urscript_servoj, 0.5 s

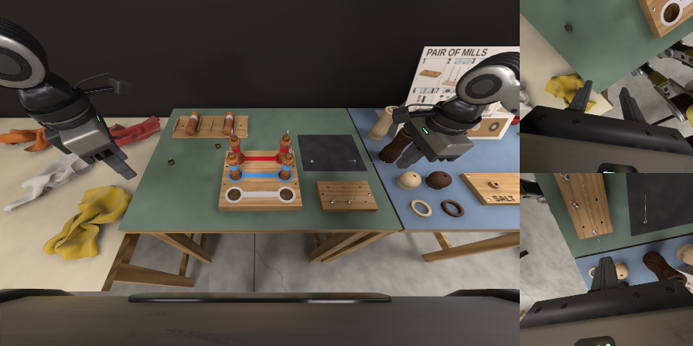R joints 92 77 -97 112 86 -86 -55, 387 -363 143, 0 -4 -100, 100 1 0, 0. L joints 121 73 -118 127 97 -86 2, 342 290 195, 1 0 -100, -77 -64 0, 50. Torso joints 476. Base. Head 0 55. Camera 117 0 488, 57 0 -82, 0 -100 0
servoj([1.6021, 1.3354, -1.6968, 1.9574, 1.5089, -1.4961, -0.9556]) # right
rq_move(255) # right
servoj([2.1039, 1.2817, -2.0643, 2.2225, 1.6927, -1.4930, 0.0273]) # left
rq_move(140) # left
set_torso([0.476])
set_base([0.000, 0.000, 0.0000])
set_head([0.0005, 0.9590])

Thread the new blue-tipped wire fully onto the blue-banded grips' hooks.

servoj([1.6025, 1.3394, -1.6964, 1.9624, 1.5083, -1.4963, -0.9544]) # right
servoj([2.1046, 1.2822, -2.0635, 2.2232, 1.6950, -1.4953, 0.0273]) # left
set_base([-0.034, 0.000, 0.0000])
